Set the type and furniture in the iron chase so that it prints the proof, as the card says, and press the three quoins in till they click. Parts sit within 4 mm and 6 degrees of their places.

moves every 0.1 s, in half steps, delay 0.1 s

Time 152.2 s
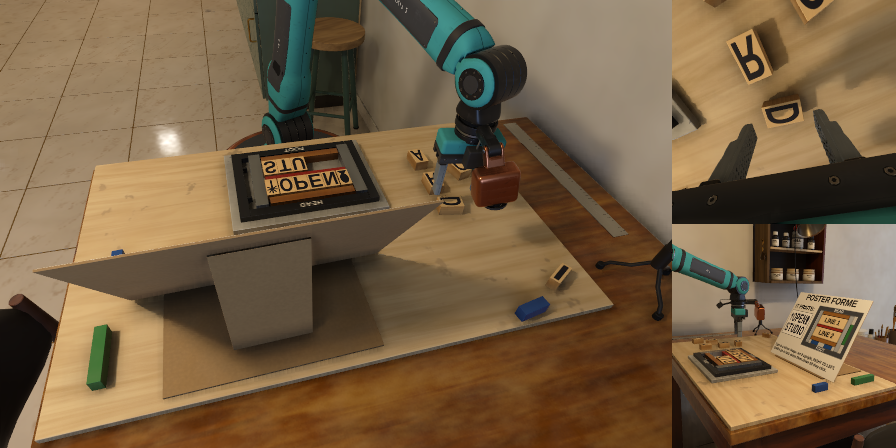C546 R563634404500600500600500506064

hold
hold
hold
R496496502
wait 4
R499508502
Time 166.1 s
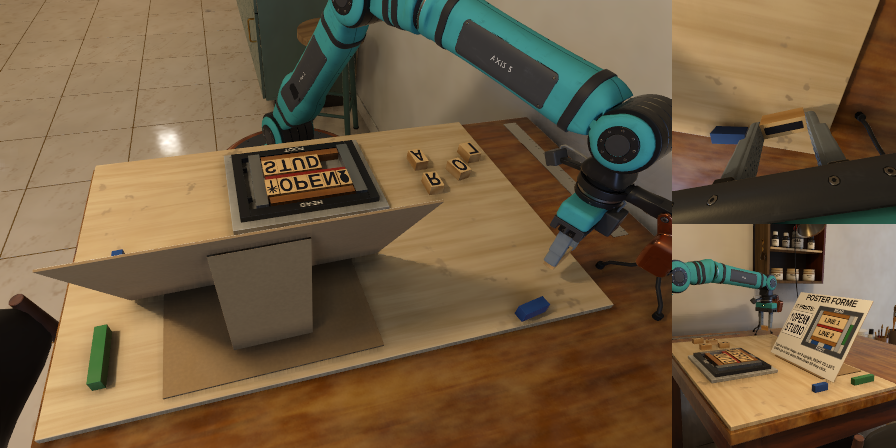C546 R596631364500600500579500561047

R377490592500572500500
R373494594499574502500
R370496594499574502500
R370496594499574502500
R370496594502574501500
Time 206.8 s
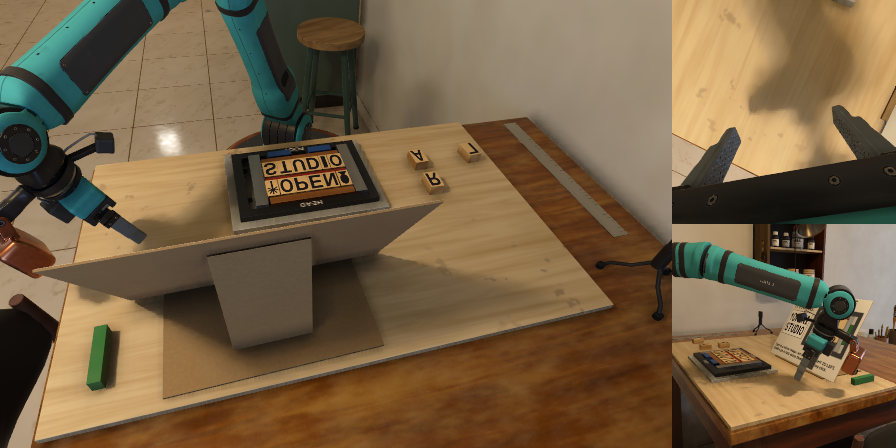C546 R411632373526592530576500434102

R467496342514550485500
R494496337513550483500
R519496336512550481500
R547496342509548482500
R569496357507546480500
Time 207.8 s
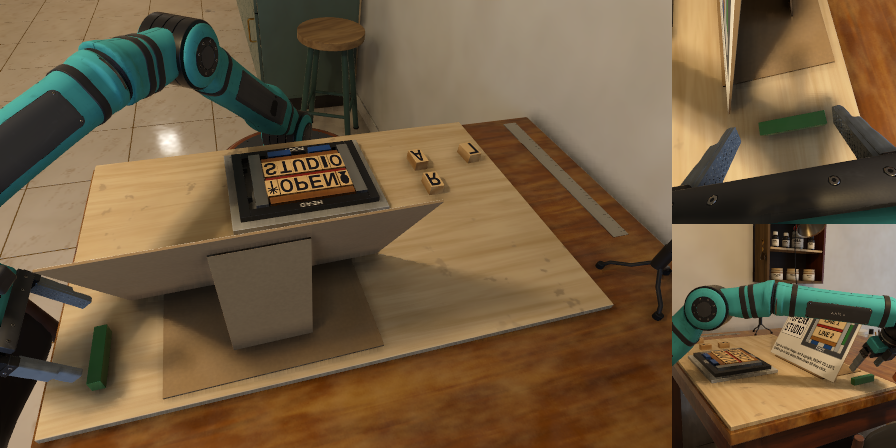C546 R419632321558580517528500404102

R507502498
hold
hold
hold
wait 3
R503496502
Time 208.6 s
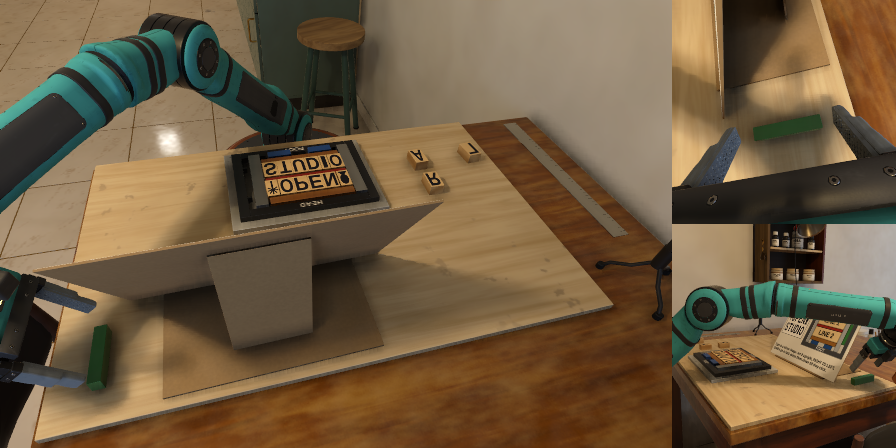C546 R420633320559579516526500404102

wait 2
R503508502
R504520505
R504530505
R503530502
R502528501
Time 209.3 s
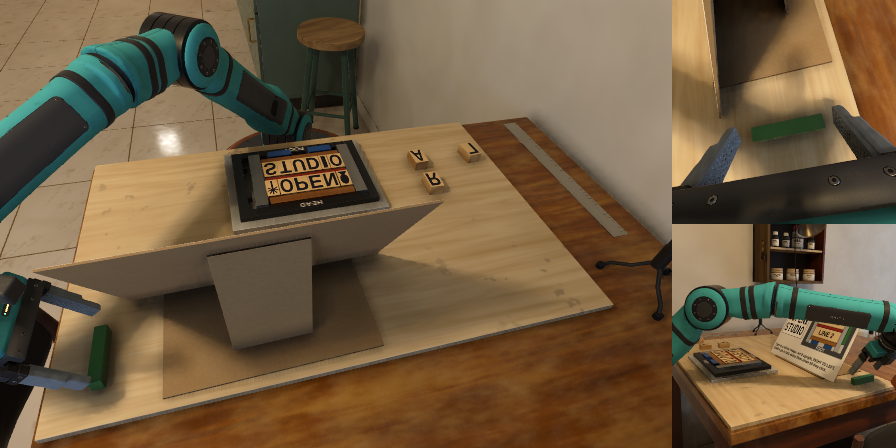C546 R420636321559579516527500404102

R502526501
R502524501
R502524501
R502518501
R502512501
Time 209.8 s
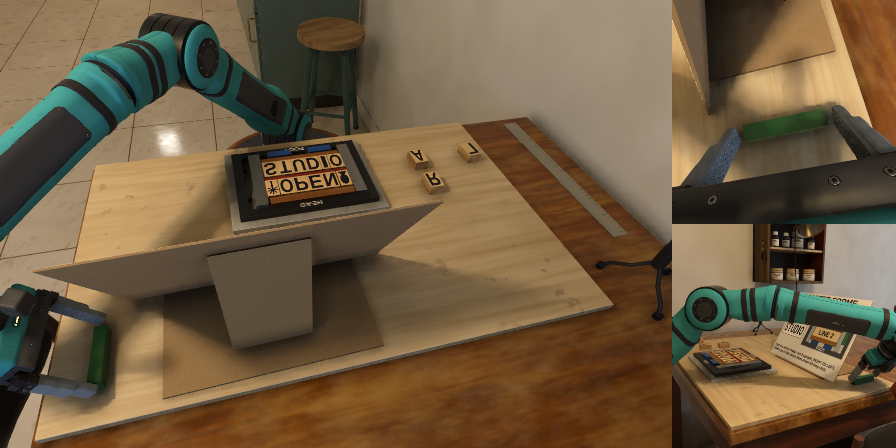C546 R420642321559579516526500404102

hold
hold
hold
R502496501500500500472
hold
hold
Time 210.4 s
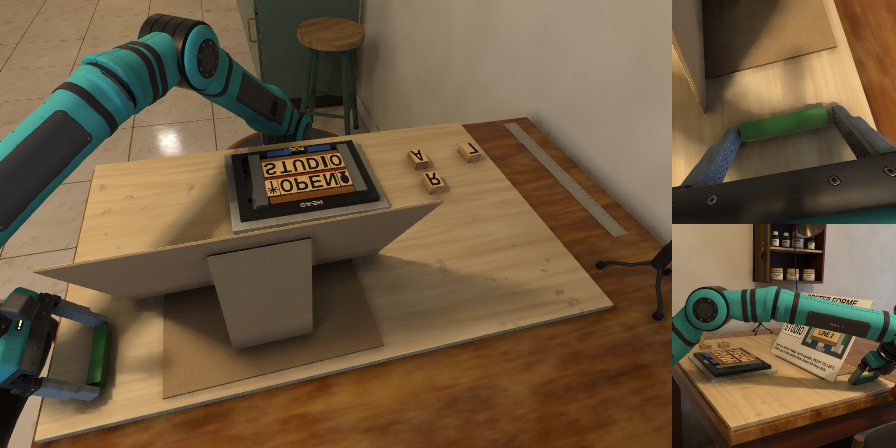C546 R420644321559579516526500404100

hold
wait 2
R502488504
R502476504
R502458504
R500446507
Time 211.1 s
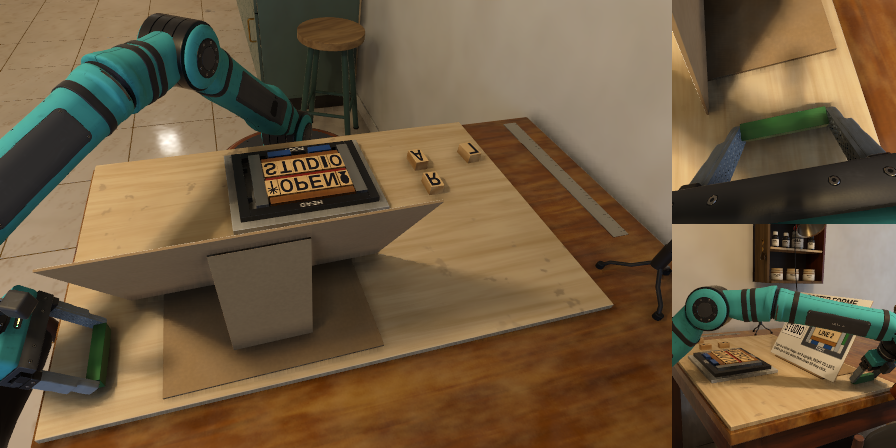C546 R420642321559579516526500404089

R495444526
R488450551
R481462591
R477476623
R476488650
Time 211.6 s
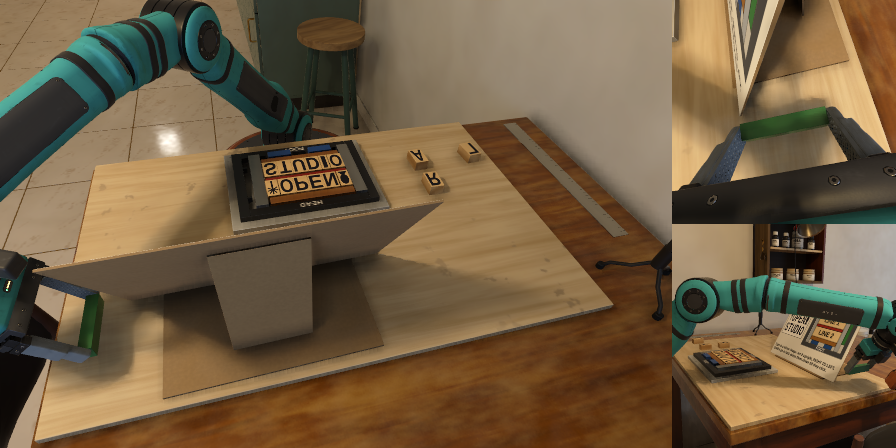C546 R418633330560579516526500404089

R480494661
R493496668
R504498669
R527496666
R547496659
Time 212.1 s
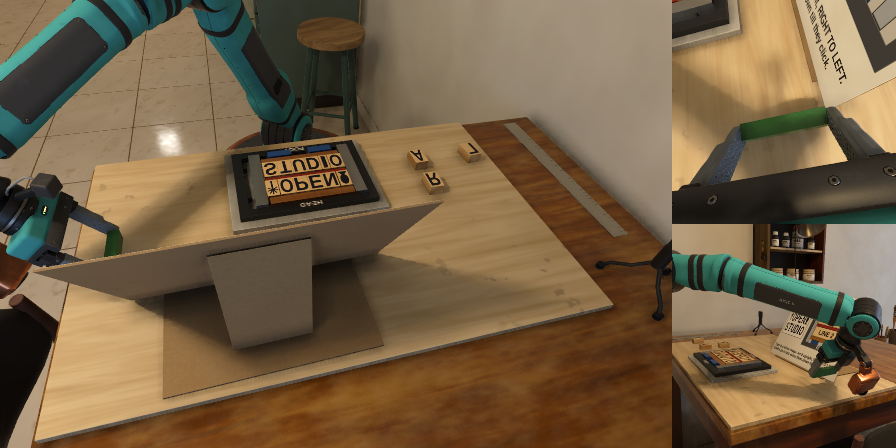C546 R415632362560579516526499403089

R580496642
R607498620
R630502590
R639510561
R623522533
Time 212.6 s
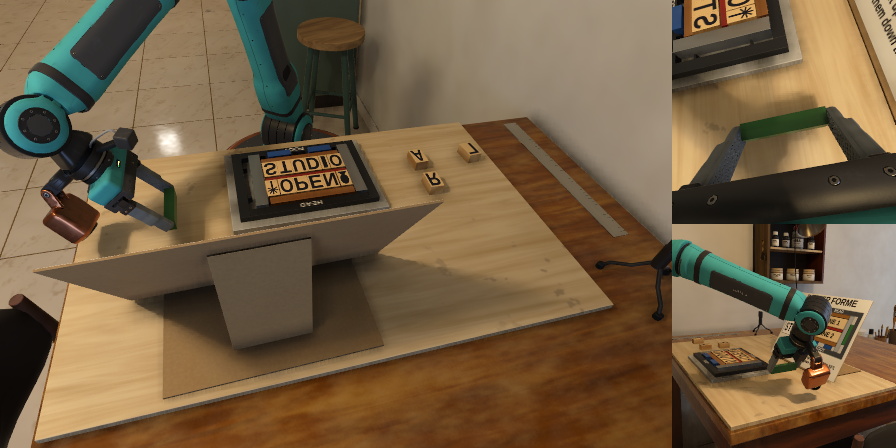C546 R433633388559579516526500404089

R598534517
R561536506
R532532501
hold
R504508501
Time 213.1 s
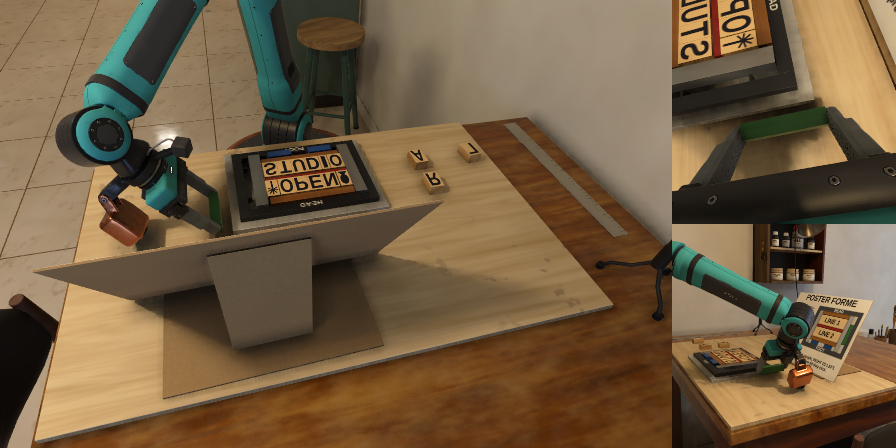C546 R448640391559579516527500404089

hold
hold
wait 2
R502506501
R502514501
R502518501
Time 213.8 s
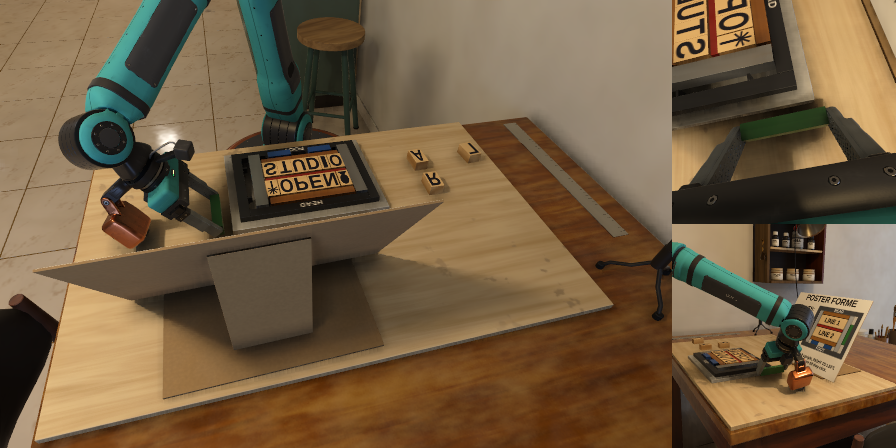C546 R449641391559579516526500404089

R502514501500500500510
R502510501501500498509
hold
hold
hold
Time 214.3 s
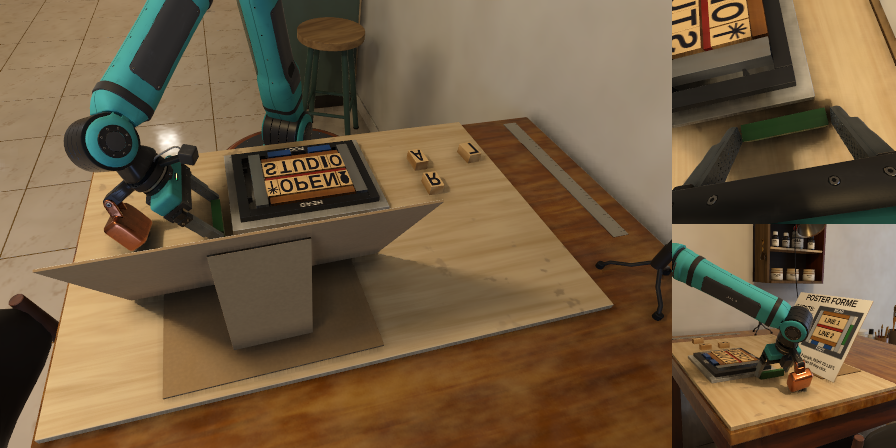C546 R449643391557581516526500404098

hold
R502492501
R502480501
R500462503
R500448503498500499500
R502442504497500510500
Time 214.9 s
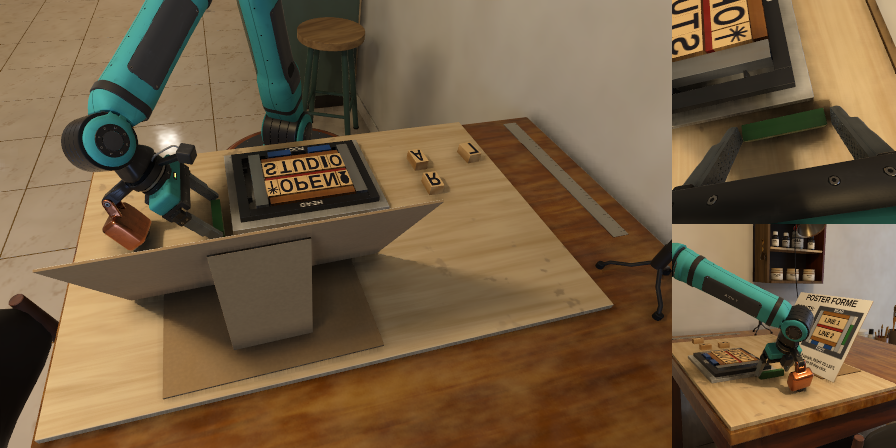C546 R448641391558580516526500403098

R502448501493500522508
R502464501490500536500
R502480501488500546500
R499492502487500553500
R500498500486500555500
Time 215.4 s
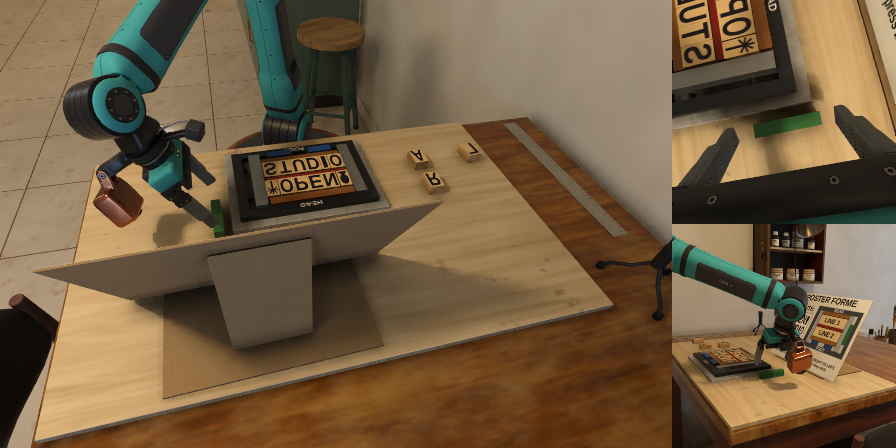C546 R448633391545589512526500403106

R497500500486500555500
R497500500486500552500
R497500500488500546500
R499504502490500536500
R500506500
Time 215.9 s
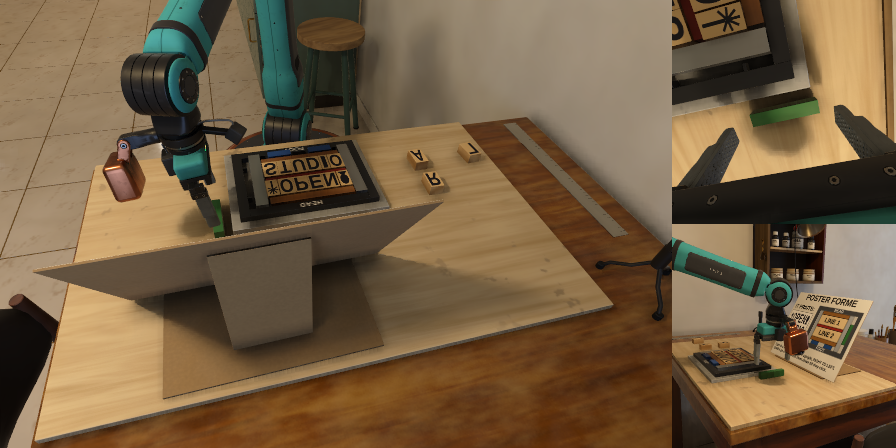C546 R448633391510600503526500403106

R500508500497500510500
R499506502
hold
hold
hold
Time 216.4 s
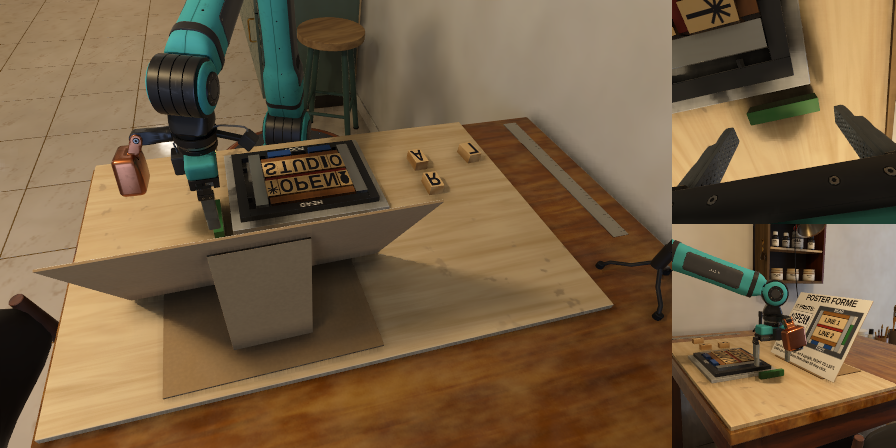C546 R448634391500600500526500403106

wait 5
R499510502
R499522502
R500532503
R502534501
R502530501
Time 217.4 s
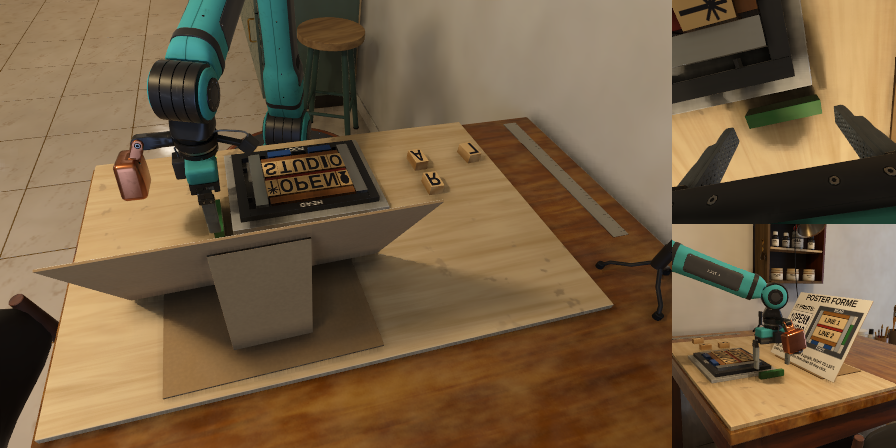C546 R447637391500600500526500403106

R500526503
R500518503
R500510503
hold
hold
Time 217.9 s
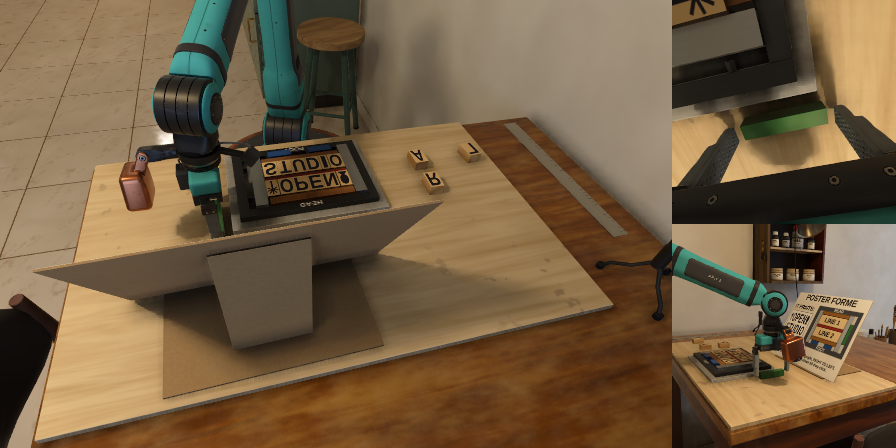C546 R448643391500600500526500403106

R500498500500500500468
hold
hold
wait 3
R500488503
R500476503
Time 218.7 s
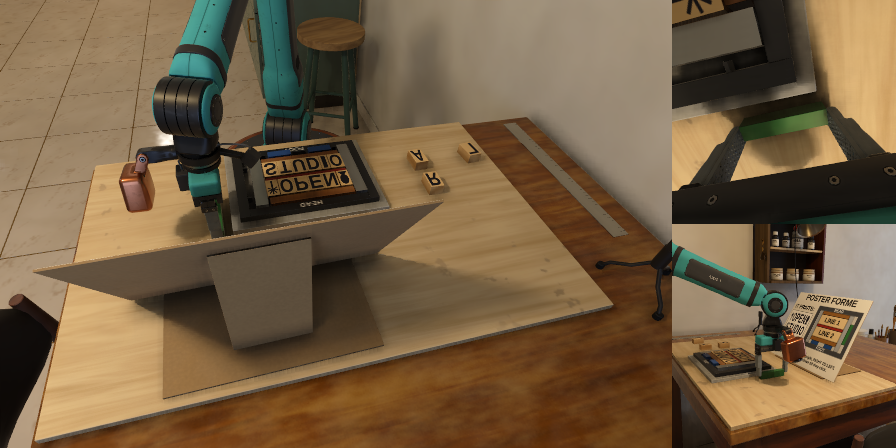C546 R448643391500600500526500403089

R502458504
R504444508
R512438527
R524438551
R538450585
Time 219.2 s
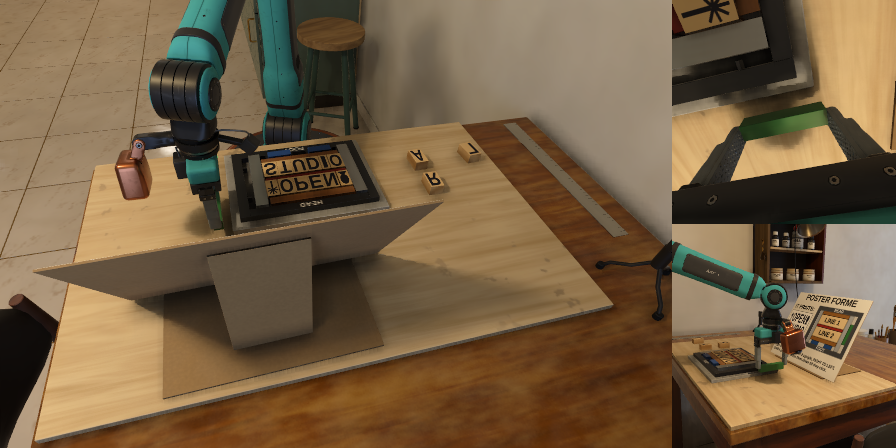C546 R448636392500600500526500403089

R551466607500502500500
R550488609
R542502590
R528512559
R514514531
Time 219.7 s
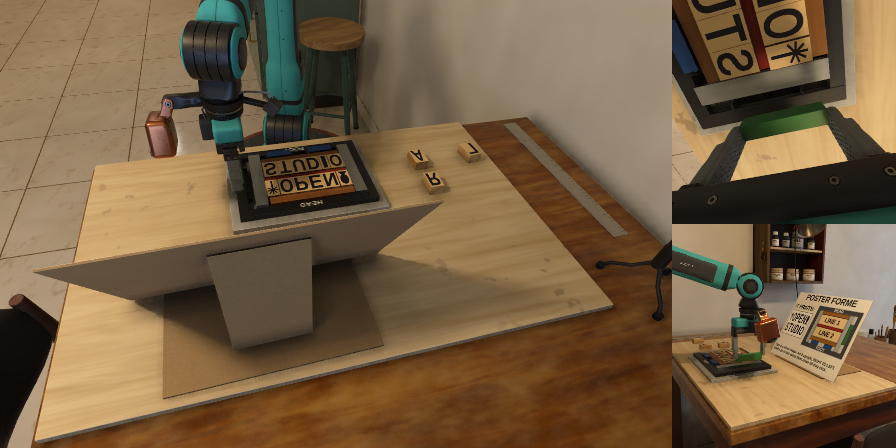C546 R456630411500600500525500403089

R506510512
hold
hold
R500498503
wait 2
R500506503499500502500
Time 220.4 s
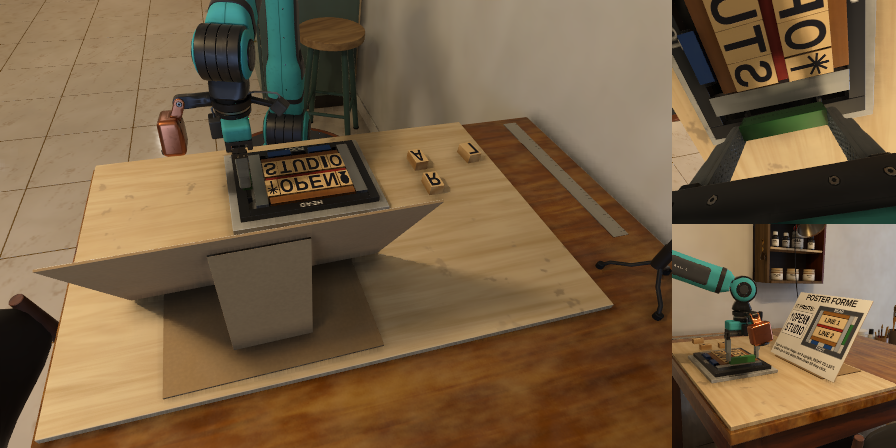C546 R458632414500600500525500403089

R500516503498500503500
R500520503
R502516504
R508508503
R514504505
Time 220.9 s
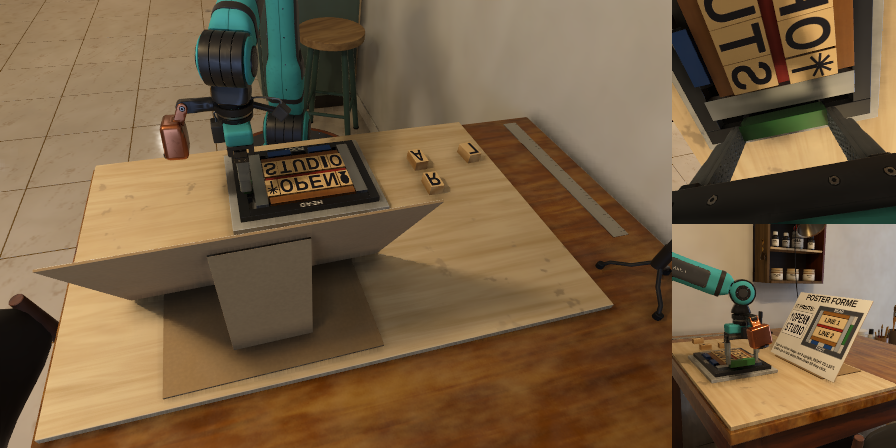C546 R458635414499600499525500403089

R514500505
R509500504
R503502502500500500500
R499506502
R499514502
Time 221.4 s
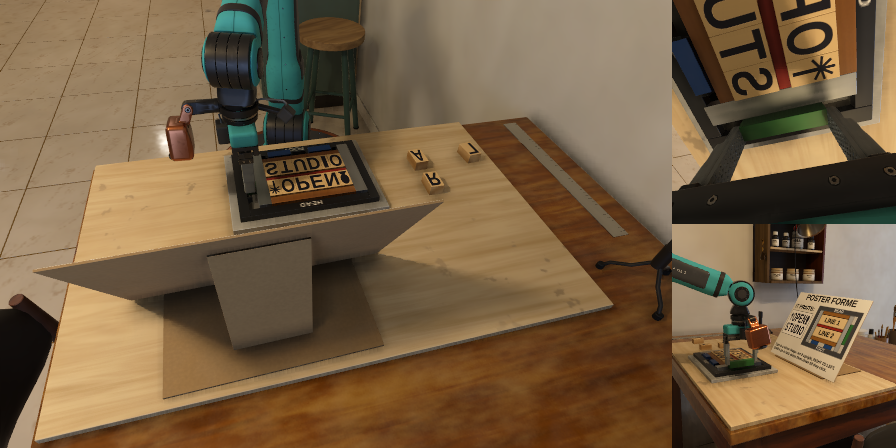C546 R460636415498600499525500403089

R499520502
R499522502
R499522502
R499520502
R499522502
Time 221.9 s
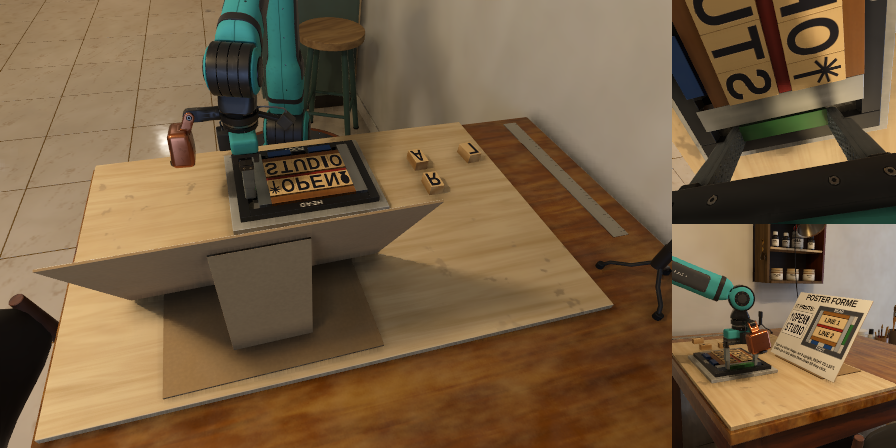C546 R460640415499600499525500403089

hold
hold
R500508503
R500498503
R500494503
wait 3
R500496503
R500498503499500502510
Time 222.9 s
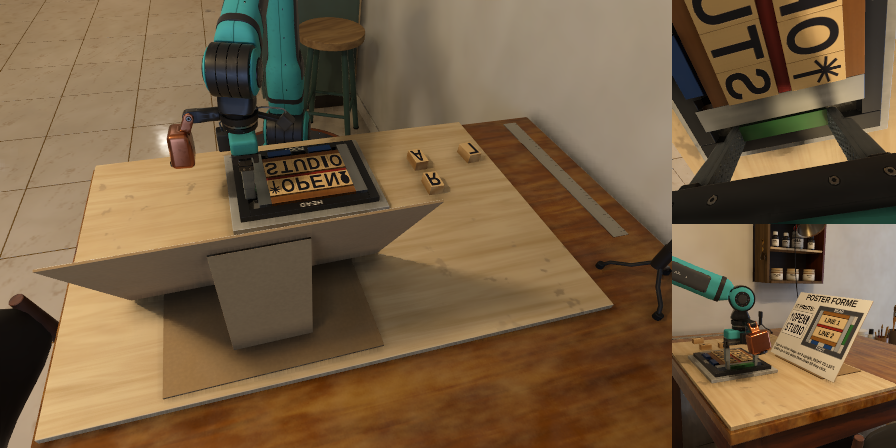C546 R460640415499600500525500403089

R500498503499500502509
hold
hold
hold
R499488502
R499476502
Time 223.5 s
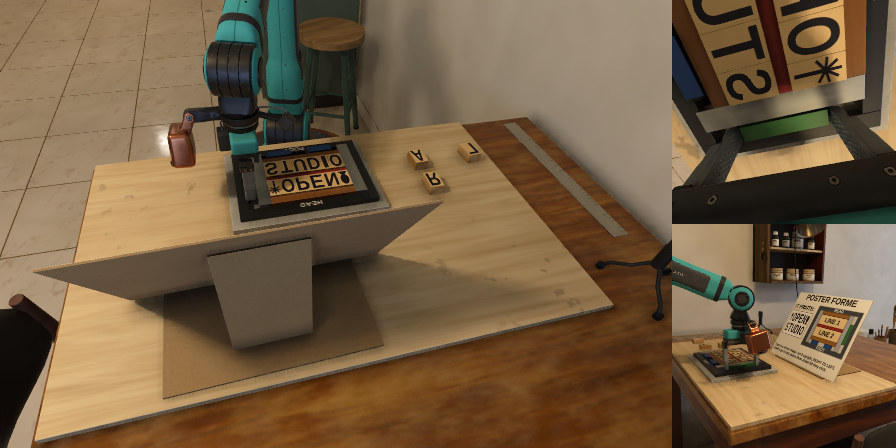C546 R460640415498600499525500403098

R499456502
R502438501
R502418501
R500404503
R499400502
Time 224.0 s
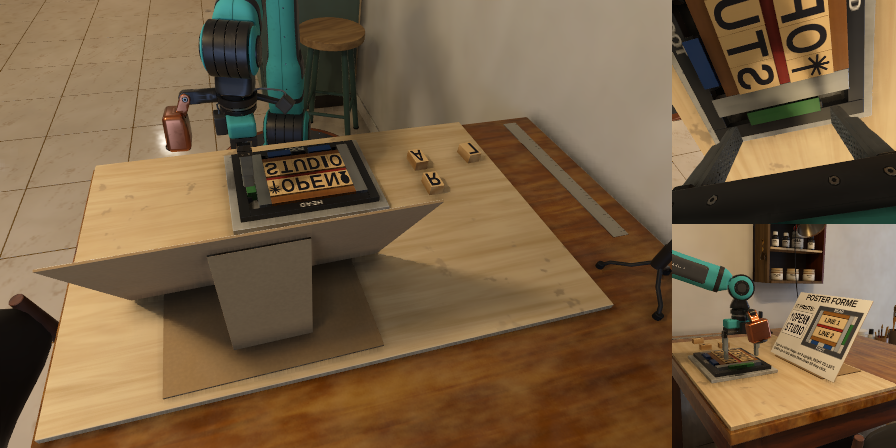C546 R460629415498600499525499403098

R499404502
R500420500
R502436501
R502456501
R500470503
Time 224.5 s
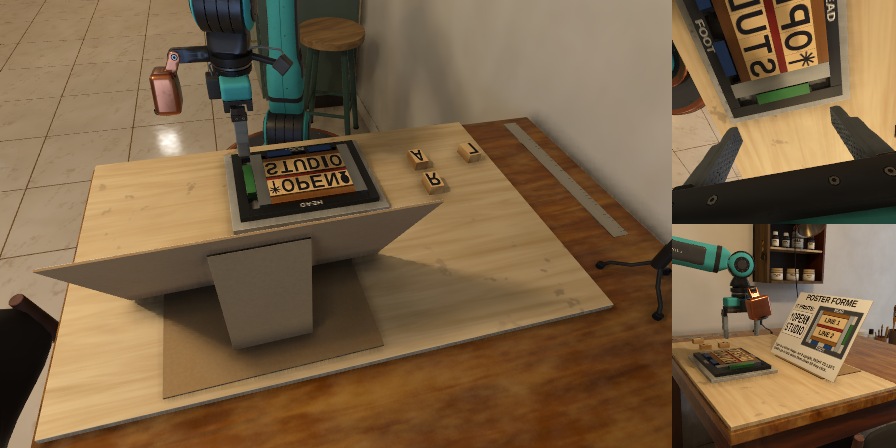C546 R460613415498600499525499403098

hold
hold
hold
hold
hold
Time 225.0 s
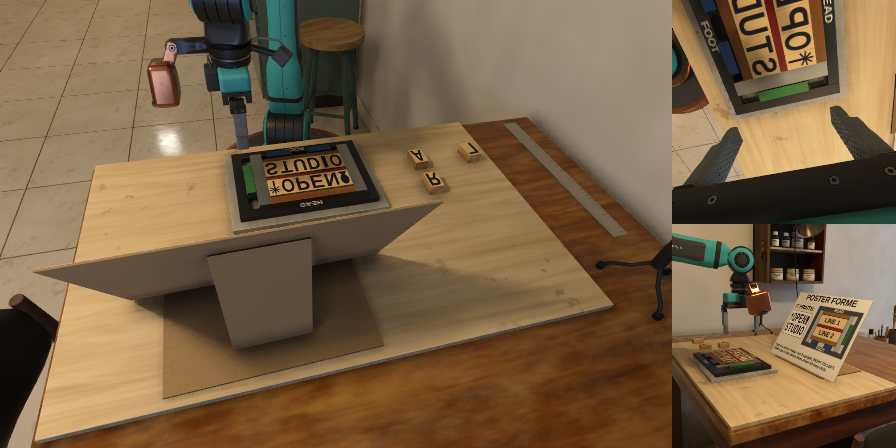C546 R460610415498600499525500403098

hold
hold
hold
hold
hold
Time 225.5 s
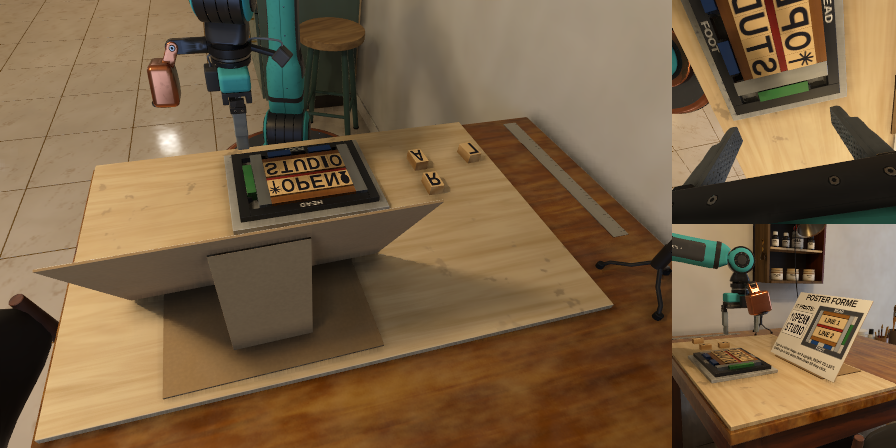C546 R460610415498600499525500403098

done
